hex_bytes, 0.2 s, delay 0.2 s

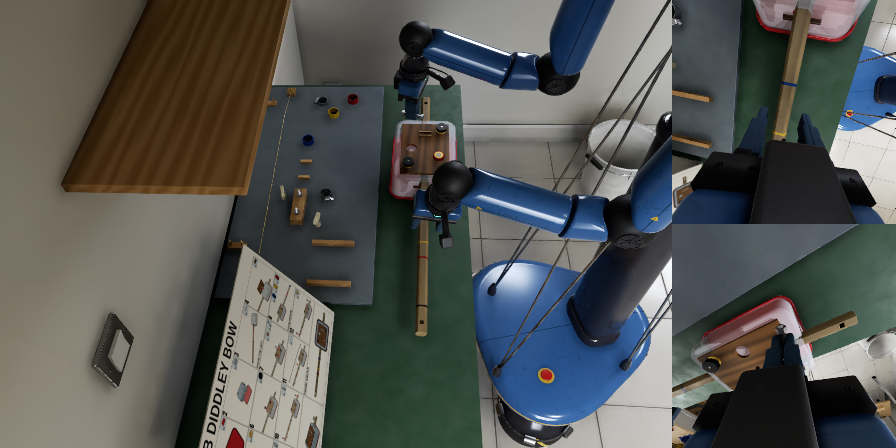R 116 1030 1106, -1 100 1, 37 -1 93, 7. L 123 1051 771, -14 95 28, 98 17 -9, 44. Base. Camera 1142, -6 80 59, 100 8 0

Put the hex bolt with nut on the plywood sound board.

7AF7B280380F812761EF1800800800800800800877800800800
